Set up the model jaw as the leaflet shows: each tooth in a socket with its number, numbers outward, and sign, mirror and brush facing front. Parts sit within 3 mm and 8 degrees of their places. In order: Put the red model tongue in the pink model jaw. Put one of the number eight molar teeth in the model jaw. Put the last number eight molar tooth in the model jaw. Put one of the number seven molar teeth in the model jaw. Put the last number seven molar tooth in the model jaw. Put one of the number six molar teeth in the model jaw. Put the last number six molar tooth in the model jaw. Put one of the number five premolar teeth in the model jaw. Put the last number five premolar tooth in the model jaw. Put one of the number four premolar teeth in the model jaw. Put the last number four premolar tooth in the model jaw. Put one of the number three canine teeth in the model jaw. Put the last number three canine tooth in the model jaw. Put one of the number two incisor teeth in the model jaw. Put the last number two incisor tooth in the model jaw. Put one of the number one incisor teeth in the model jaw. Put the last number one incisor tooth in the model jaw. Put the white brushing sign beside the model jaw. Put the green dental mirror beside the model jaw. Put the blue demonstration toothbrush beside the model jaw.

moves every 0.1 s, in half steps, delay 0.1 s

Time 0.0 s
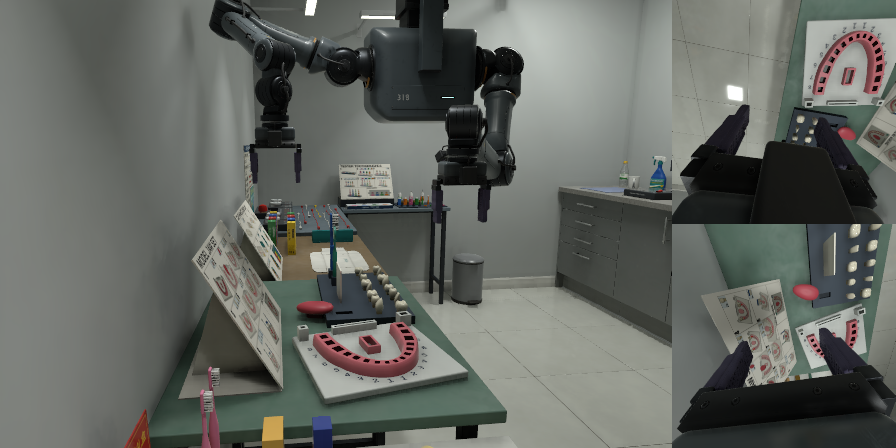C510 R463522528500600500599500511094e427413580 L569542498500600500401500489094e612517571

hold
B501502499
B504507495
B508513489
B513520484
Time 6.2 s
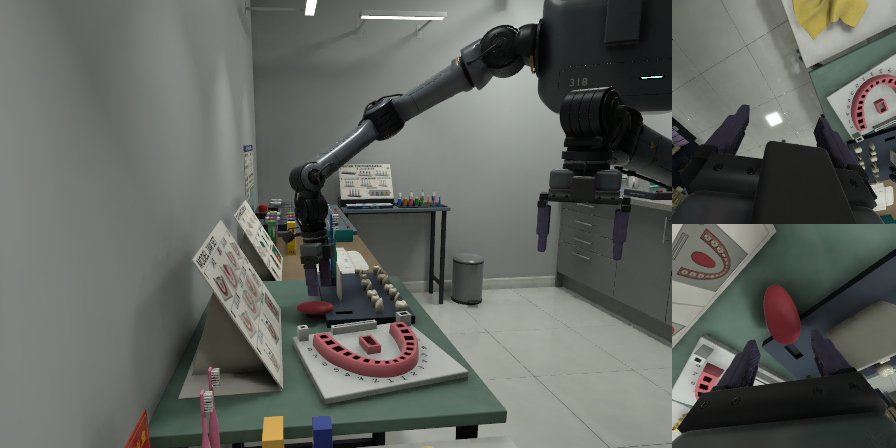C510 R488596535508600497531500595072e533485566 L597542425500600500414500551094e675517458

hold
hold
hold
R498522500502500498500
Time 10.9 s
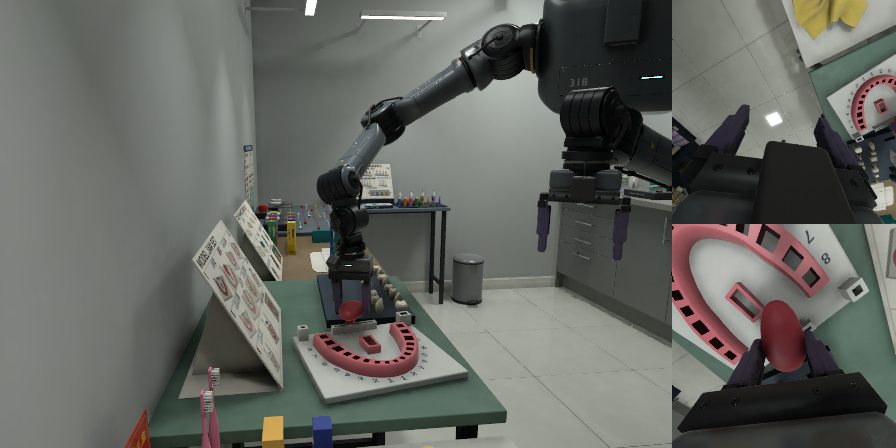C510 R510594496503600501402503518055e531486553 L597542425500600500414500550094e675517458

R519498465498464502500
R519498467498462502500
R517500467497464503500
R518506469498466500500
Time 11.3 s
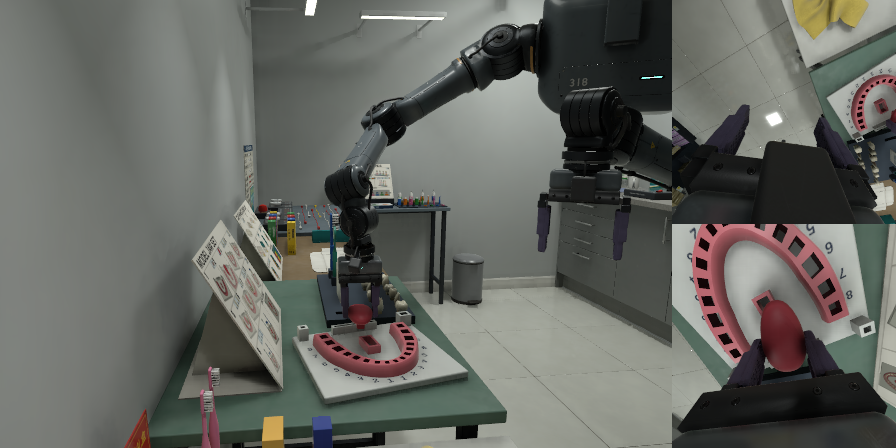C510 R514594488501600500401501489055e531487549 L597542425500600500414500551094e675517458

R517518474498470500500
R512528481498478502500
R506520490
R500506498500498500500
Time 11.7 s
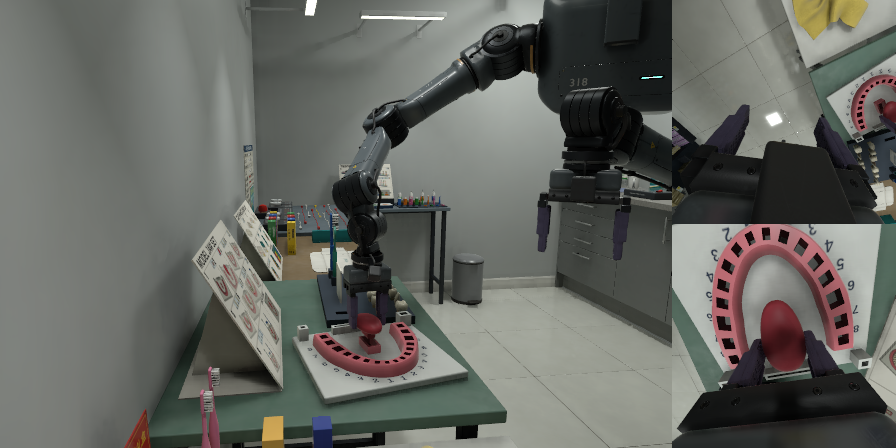C510 R517598483500600500405500469055e532489544 L597542425500600500414500551094e675517458

hold
hold
R502502500505500503500
R502506502509500504500
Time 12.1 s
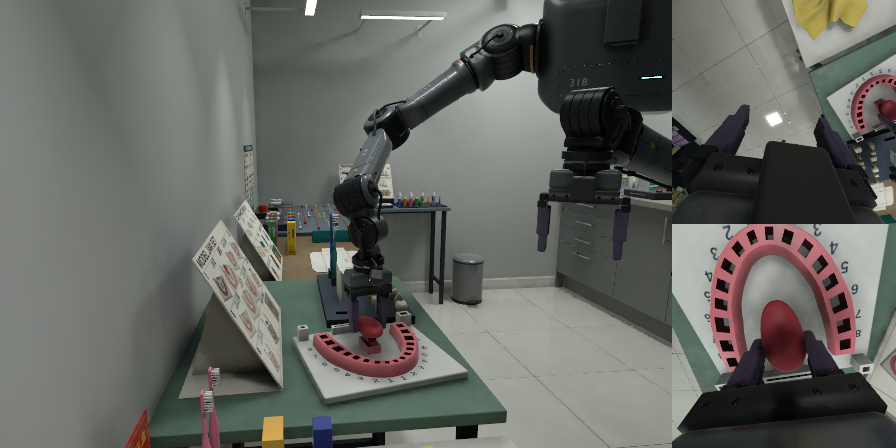C510 R517598483500600500405500469055e532490543 L597542425500600500414500551094e675517458

R502512500
R500518500
R500522502502500500500
R498522500
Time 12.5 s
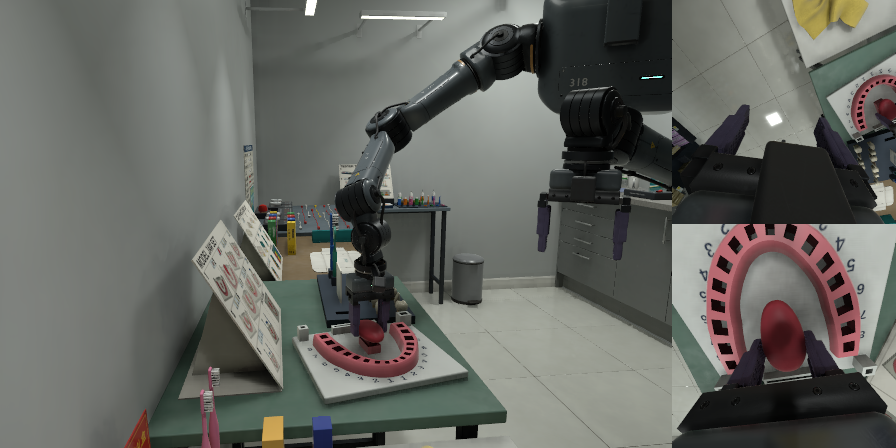C510 R517602483498600504405500469055e534492540 L597542425500600500414500551094e675517458

hold
R498502500
hold
hold
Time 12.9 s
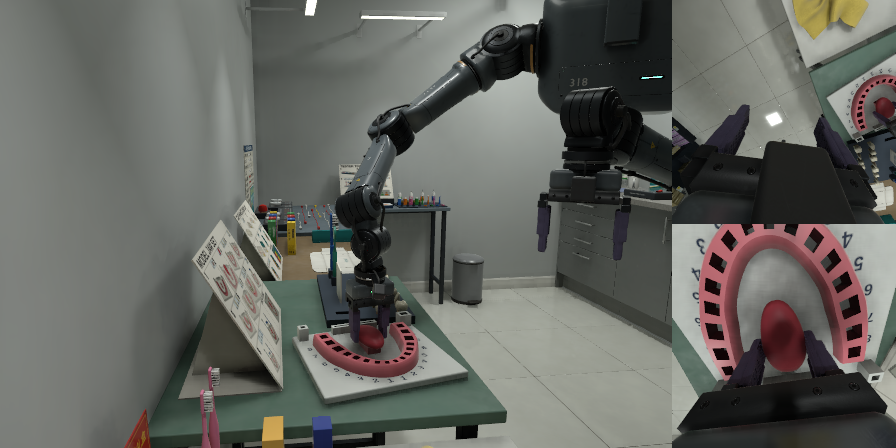C510 R517604483498600504405500468055e534492539 L597542425500600500414500550094e675517458

R498502500500500502515
hold
hold
hold
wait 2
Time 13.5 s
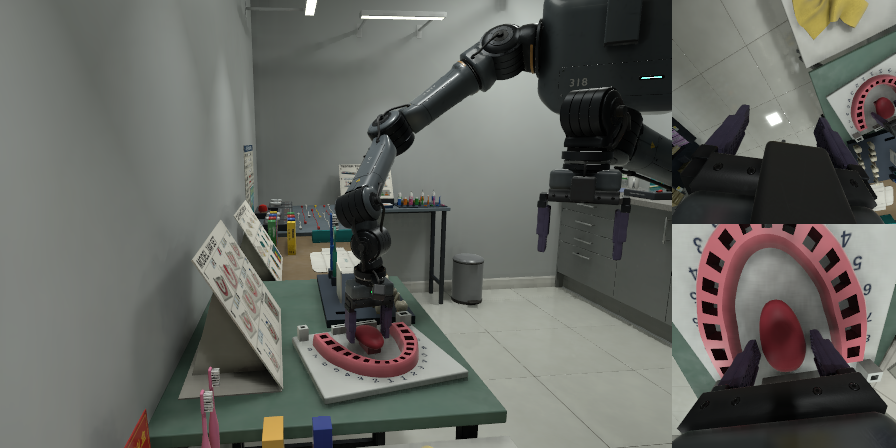C510 R517604483498600504405499469070e534493539 L597542425500600500414500551094e675517458

hold
hold
R500470500
R500438502
R500420510498502500500
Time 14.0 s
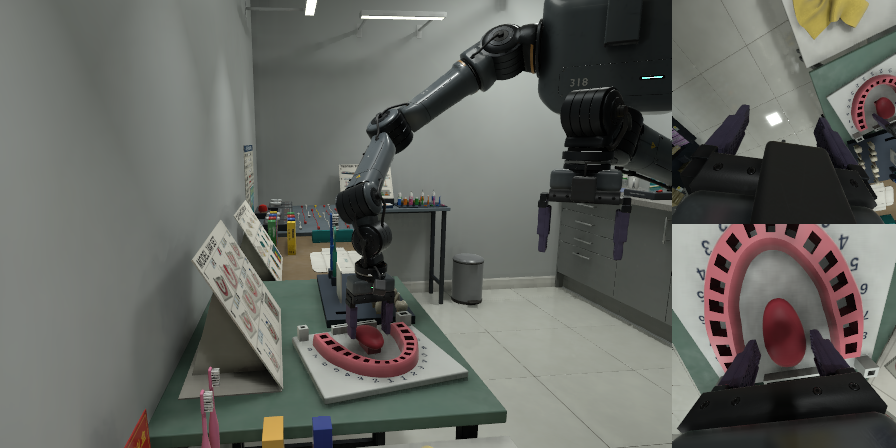C510 R517597483498600504405499469070e532489542 L597542425500600500414500550094e675517458

R505418523498504498471e479464552
R514434550500504498500
R519458576500506498500
R523484593500506498500
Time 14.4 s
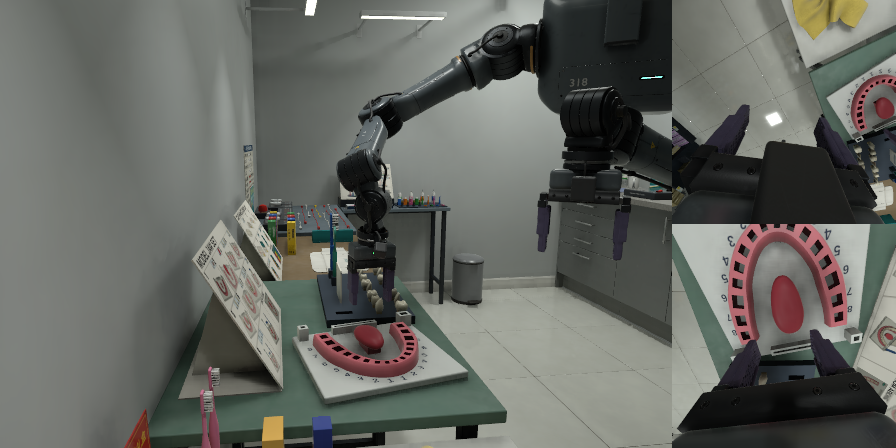C510 R520583494498600503404499472068e528480557 L597542425500600500414500551094e675517458

R525502601500506498500
R527512601500508498500
R527516599498508498500
R525516599498506498500
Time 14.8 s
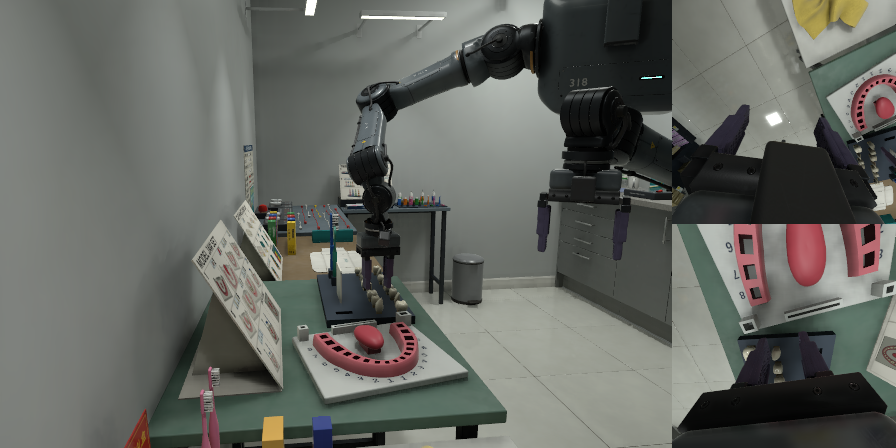C510 R526585516499600502403499477041e528469573 L597542425500600500414500551094e675517458

R523516601500506498500
R525516601498506500500
R525516599498508500500
R525516601498508498500
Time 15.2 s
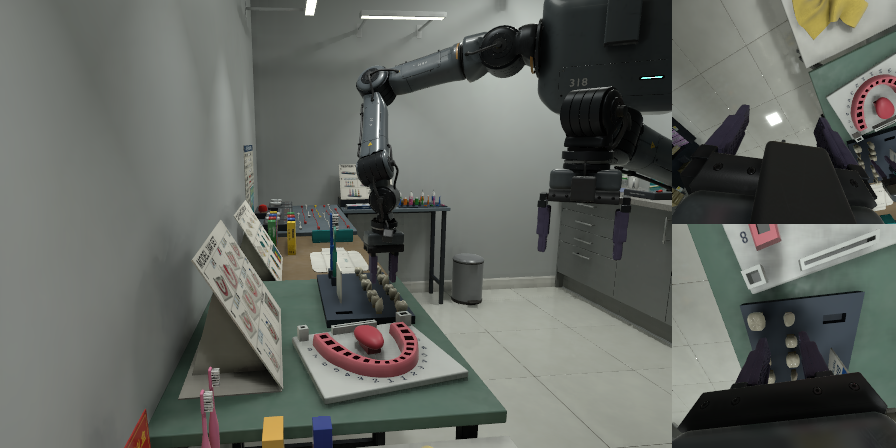C510 R531588539499600502402499483041e529457581 L597542425500600500414500551094e675517458

R525516599498506498500
R523518599498506500500
R523520593498506500500
R517526576500504500500
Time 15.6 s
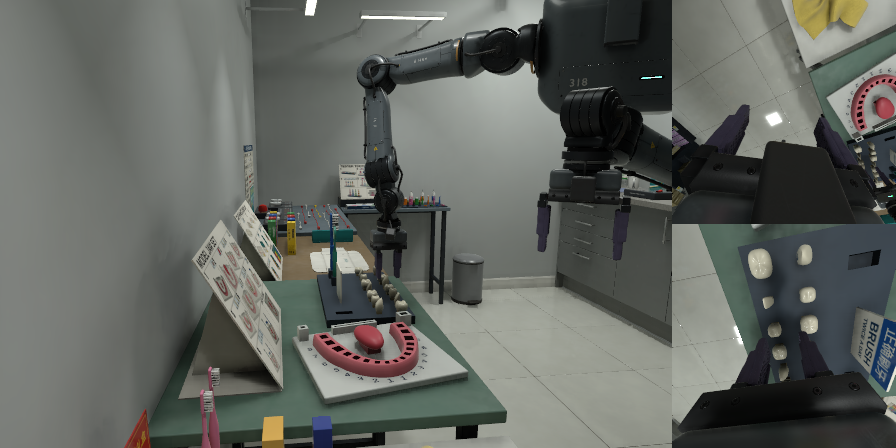C510 R537592561499600500401499487041e529451584 L597542425500600500414500551094e675517458

R514530550500504498500
R507520523
R502506508
hold
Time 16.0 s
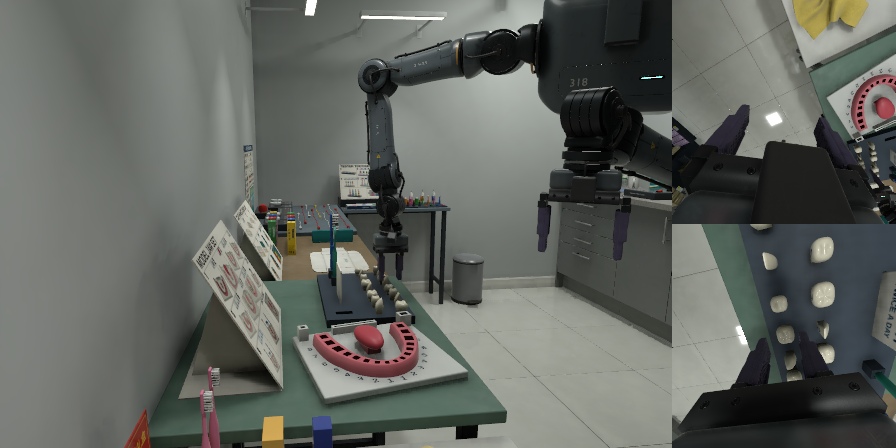C510 R538597568500600500401500489041e530453584 L597542425500600500414500550094e675517458

hold
R500520498
R498538498
R500538498
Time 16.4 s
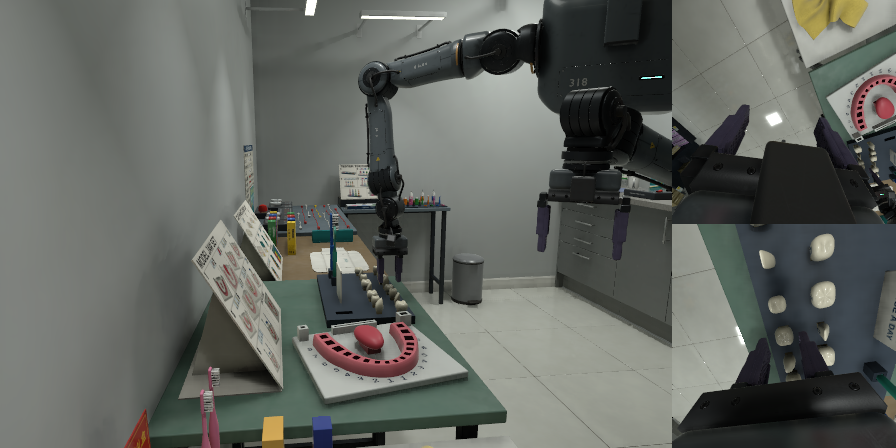C510 R538601568500600500401500489041e531457585 L597542425500600500414500551094e675517458

R500528498500500502460
R498516498
hold
R500500500
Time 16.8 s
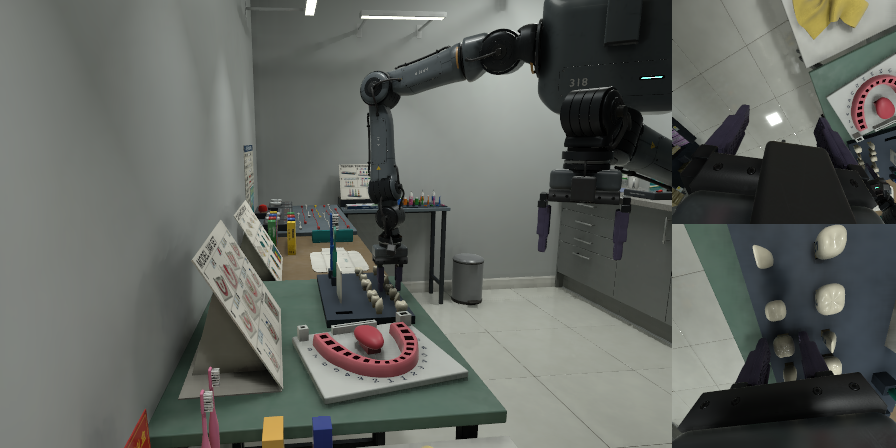C510 R538605567500600500401500489041e532461585 L597542425500600500414500551094e675517458

hold
hold
hold
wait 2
R500470500
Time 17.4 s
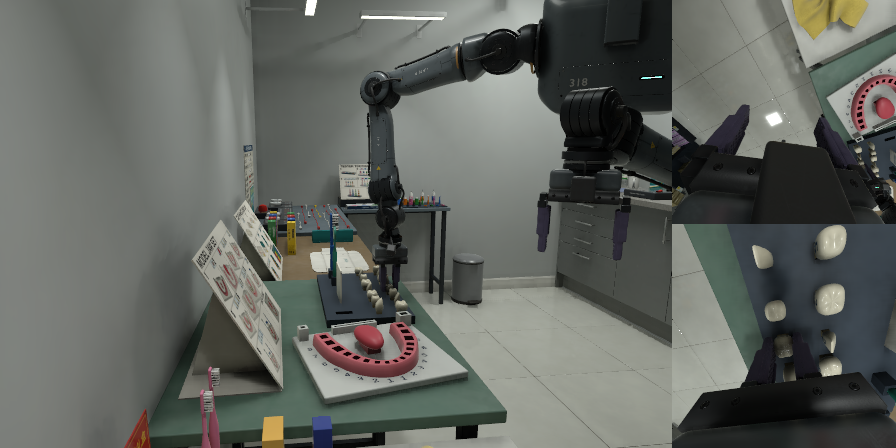C510 R538605567499600500401499489026e532461585 L597542425500600500414500551094e675517458

R500438498
R499428488500498498500
R499436467500496498500
R499454441500496500500
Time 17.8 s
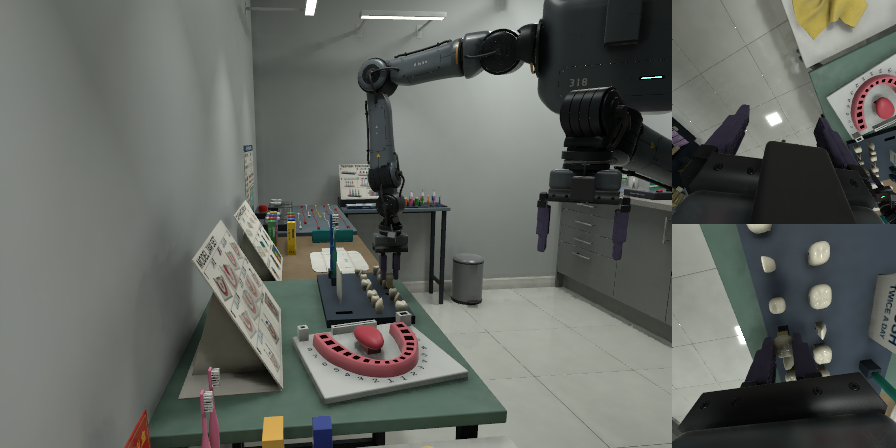C510 R538592565500600500401500488026e529448584 L597542425500600500414500551094e675517458

R500472418500494500500
R499488404500494500500
R498498402500494500500
R500502402502494500500
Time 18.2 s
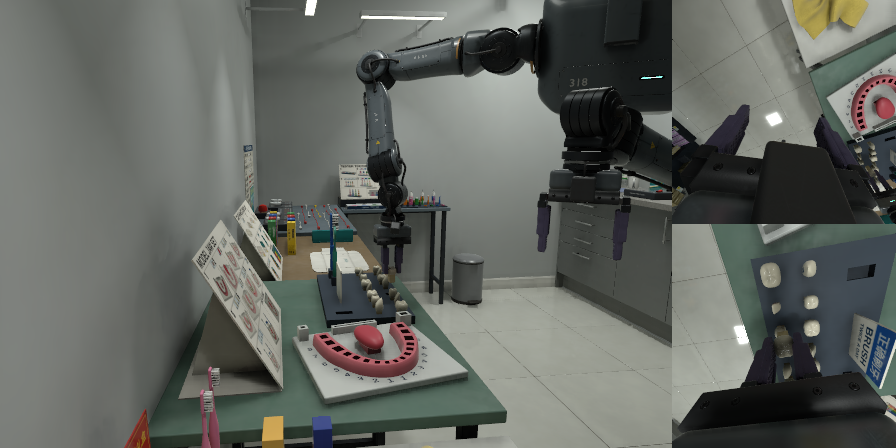C510 R537587546500600500401500484026e529452582 L597542425500600500414500551094e675517458

R498504400502494500500
R498504400500494500500
R498504402500494500500
R498506402500494500500
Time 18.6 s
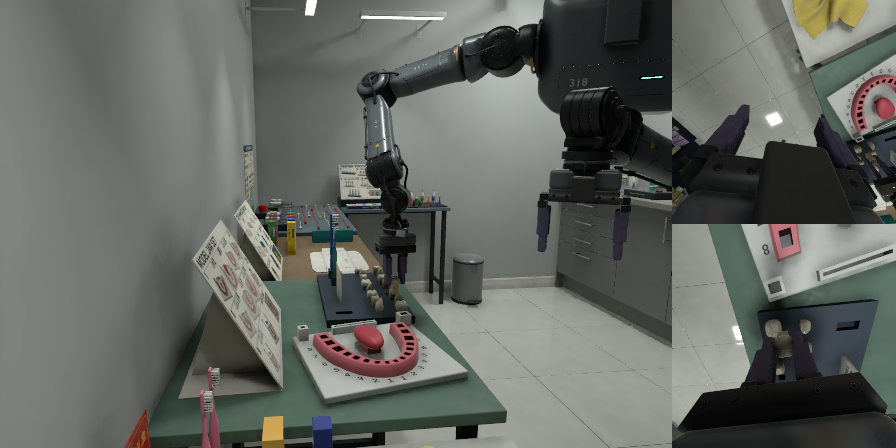C510 R537588524500600500402500479026e529467576 L597542425500600500414500551094e675517458

R498506402
R499508408500496500500
R500514418500494500500
R500526445
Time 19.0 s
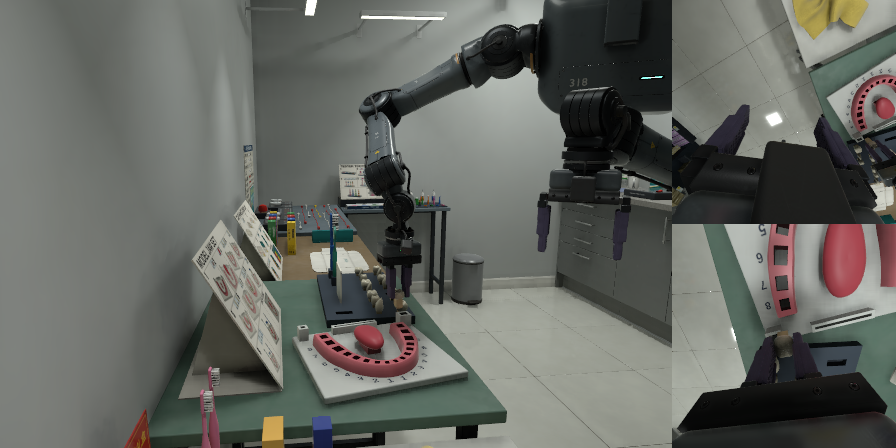C510 R537589503500600500403501475026e531482565 L597542425500600500414500551094e675517458

R500532471
R500522490
hold
hold
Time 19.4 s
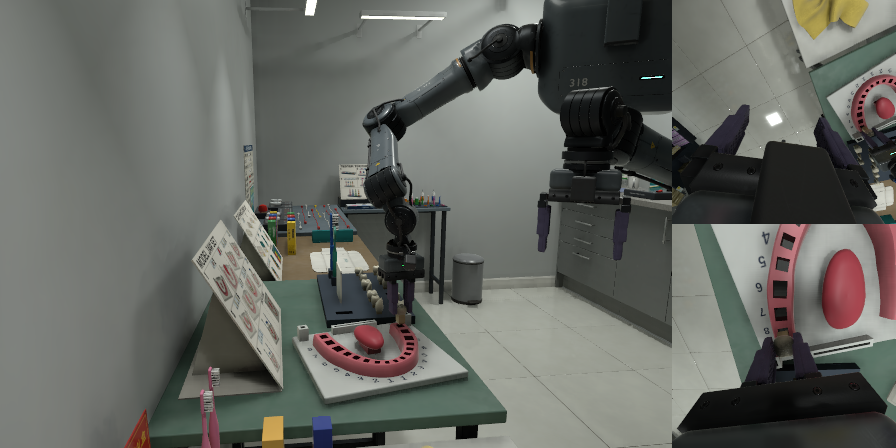C510 R537595497500600500403500475026e533486561 L597542425500600500414500551094e675517458

hold
hold
hold
R500504500
R500512500
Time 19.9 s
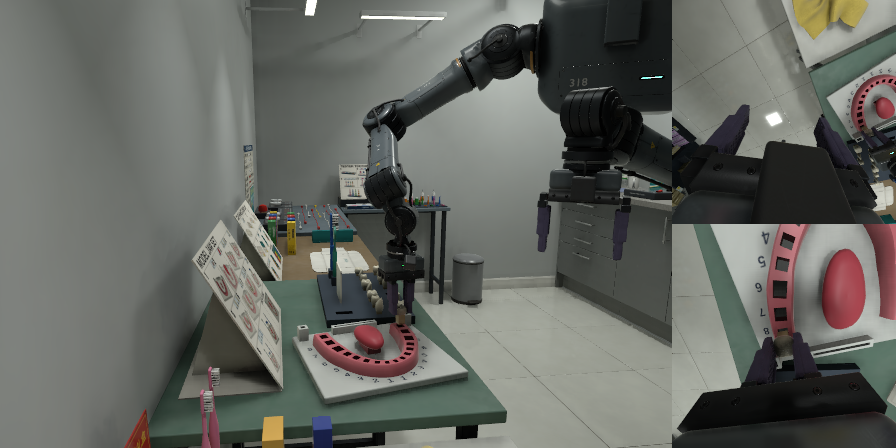C510 R537595497500600500403500474026e533486561 L597542425500600500414500551094e675517458

R502520502
R500526502
R500528500
R500526500
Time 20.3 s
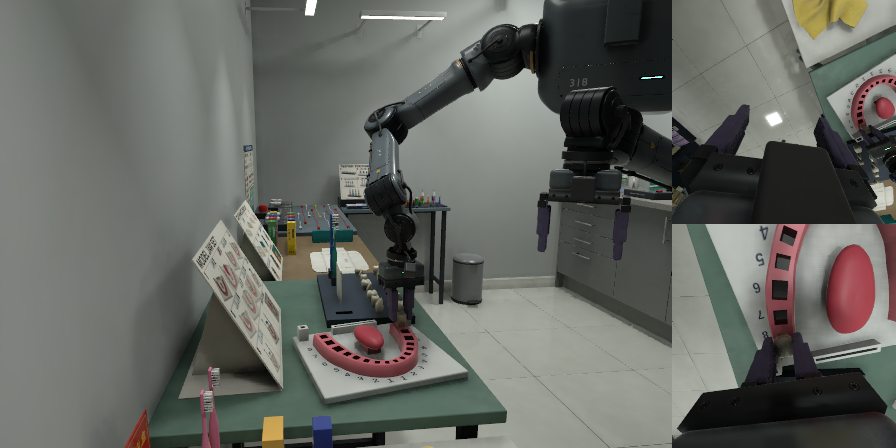C510 R537600497500600500403500474026e534489560 L597542425500600500414500551094e675517458

R500516500
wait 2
R500504500500500500515
R500504500500500500513
hold
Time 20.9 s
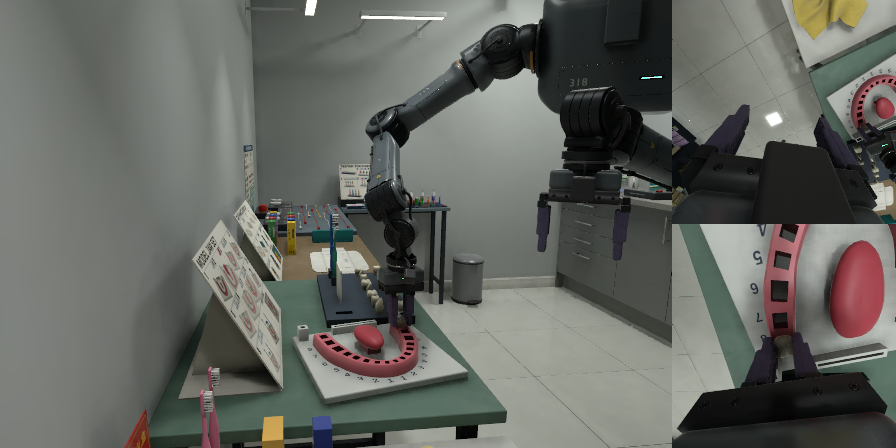C510 R537602497500600500403500474026e534490559 L597542425500600500414500551094e675517458

hold
hold
hold
hold
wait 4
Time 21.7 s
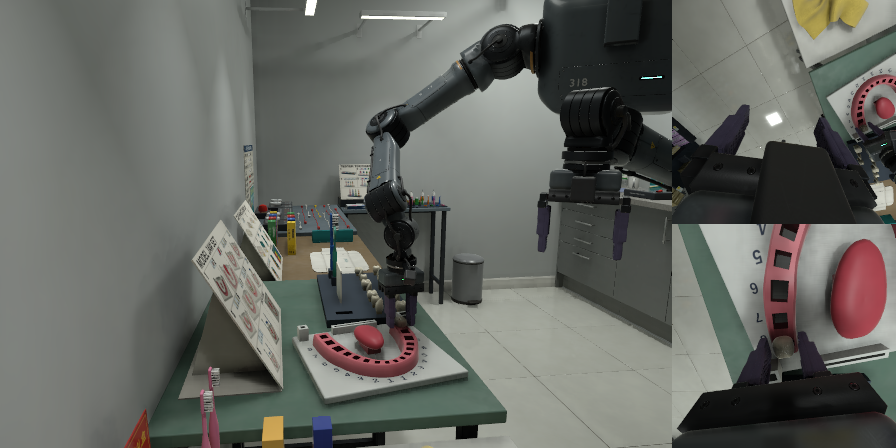C510 R537602497500600500403500474039e535490559 L597542425500600500414500551094e675517458

R500498500
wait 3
R498474502
R498450511
R492450537
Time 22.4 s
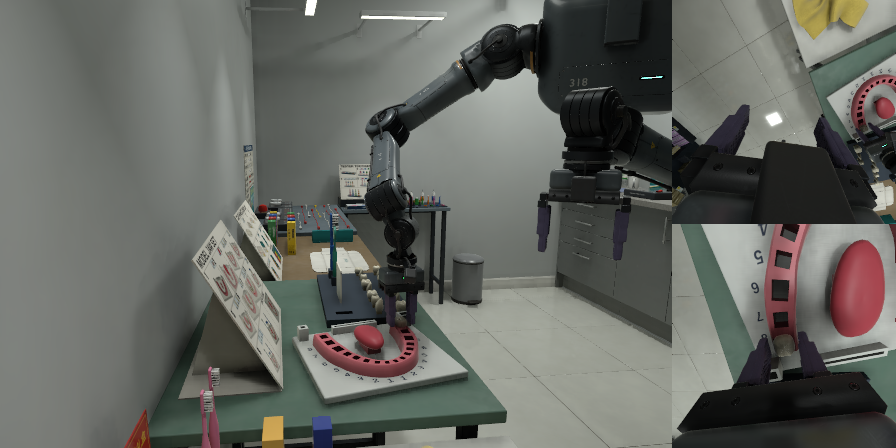C510 R537598498500600500403500474039e533487561 L597542425500600500414500550094e675517458

R490464564500502500500
R487480587500504500500
R483492598
R482498602500502500500
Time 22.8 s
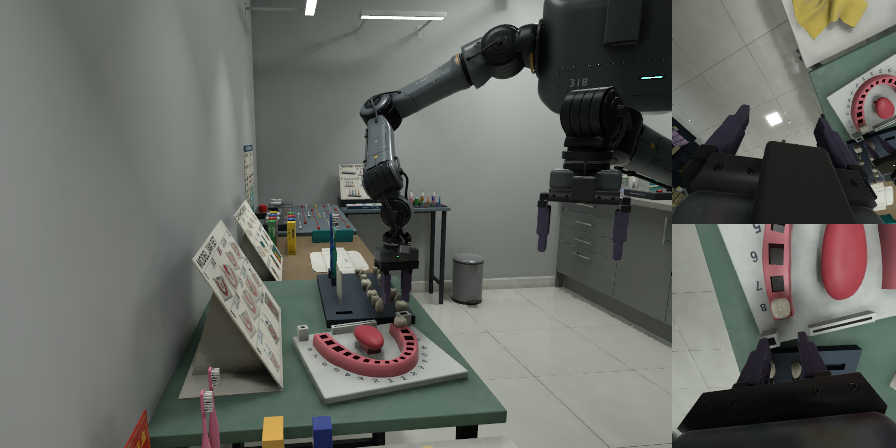C510 R534591513500600500403500476039e530473573 L597542425500600500414500551094e675517458

R482500602500504500500
R482502601500504500500
R484502602500504500500
R484502602500504500500
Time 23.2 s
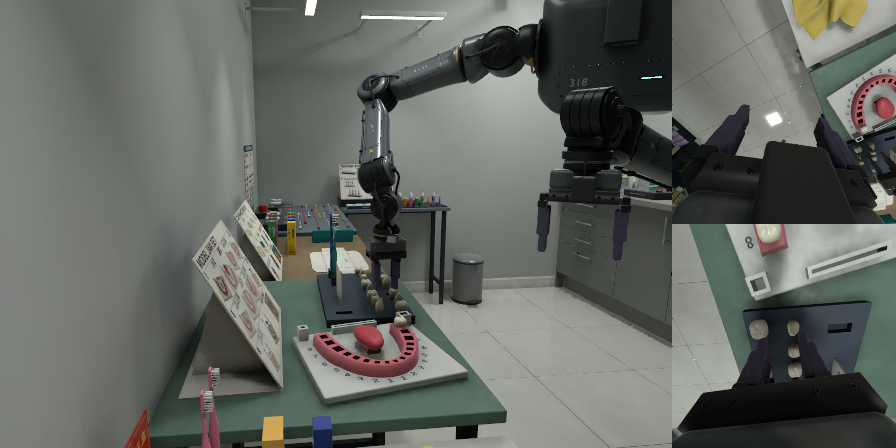C510 R530592536500600500402500479039e529459581 L597542425500600500414500551094e675517458

R482500602500504500500
R482500602500504500500
R482502602
R482502601500504500500
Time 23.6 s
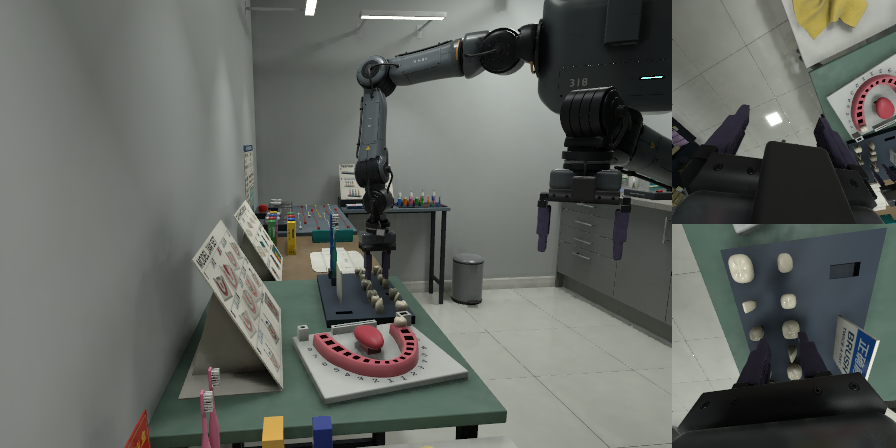C510 R527592559500600501402500482039e529450583 L597542425500600500414500551094e675517458

R482500601
R482500602500504500500
R482502602500504500500
R482502601498504500500
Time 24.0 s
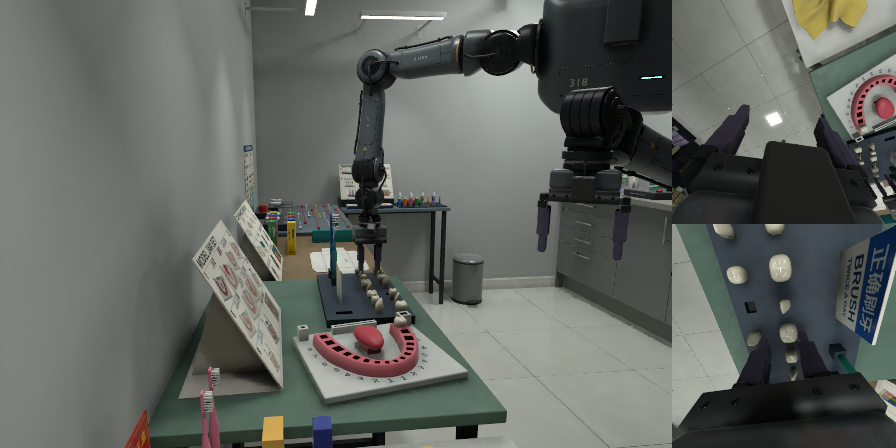C510 R523592582500600501401500484039e529447584 L597542425500600500414500551094e675517458

R484502600498504500500
R484502602500504500500
R485506596
R488516574500502500500
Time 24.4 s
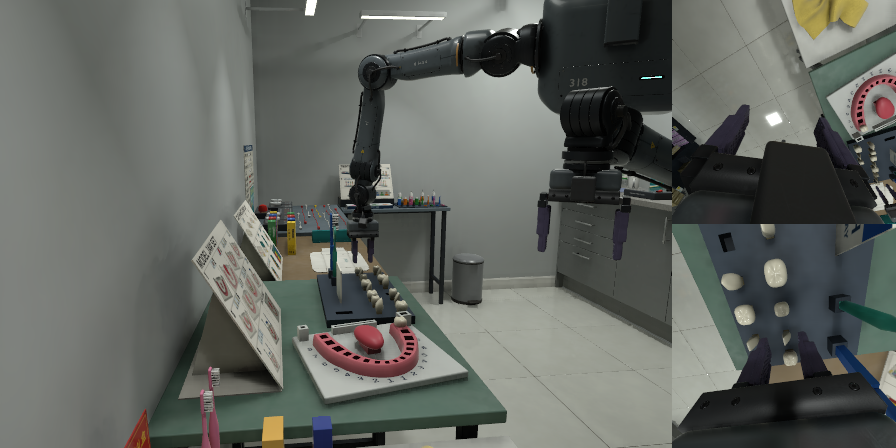C510 R519592605500600500401500487039e531451587 L597542425500600500414500551094e675517458

R491522551
R496516526500502502500
hold
R500500500
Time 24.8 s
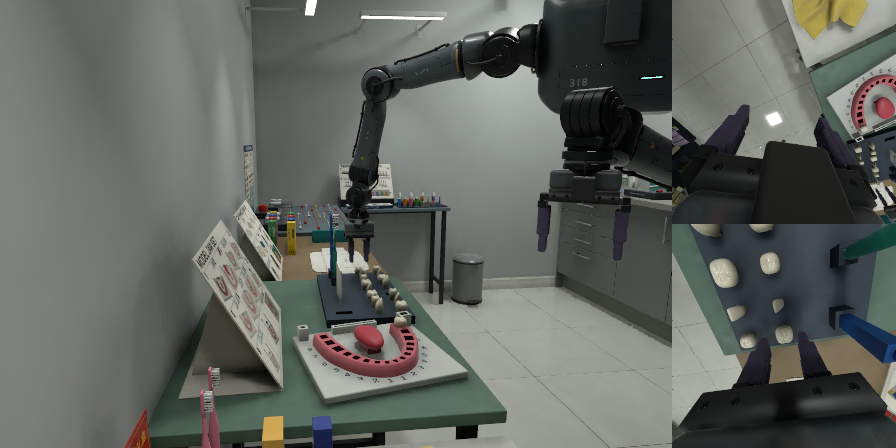C510 R517596615500600500401500488039e533456588 L597542425500600500414500551094e675517458

hold
R500504500
R500522500502500500500
R502540500
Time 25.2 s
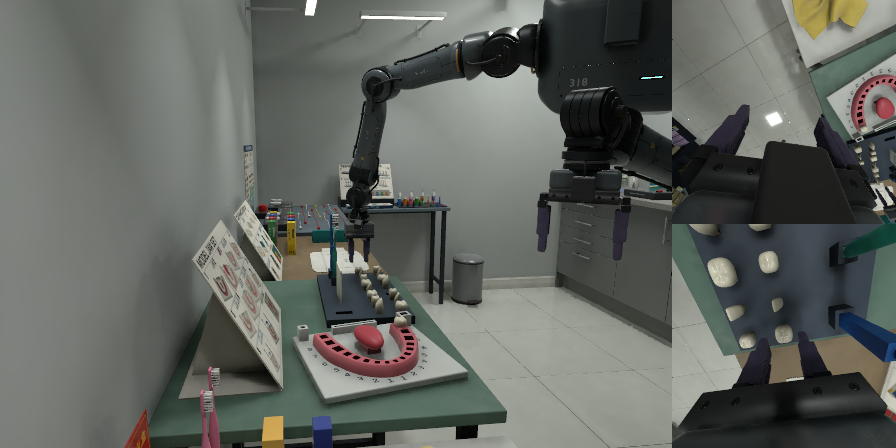C510 R517597615499600500401500488039e533458589 L597542425500600500414500551094e675517458

R502540498
R500530500500500500461
R498518500
R500508500
